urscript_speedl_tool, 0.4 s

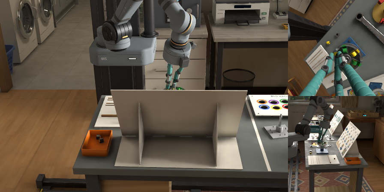R 81 672 1455, -14 94 31, 98 17 -6, 17. Base. Camera 1593, -2 45 90, 100 4 0

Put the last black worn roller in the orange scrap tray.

speedl(in_tool([0.005, -0.059, -0.120, -0.03, -0.06, 0.00]), a=5)
rq_move(230)
set_base([0.000, 0.000, 0.000])
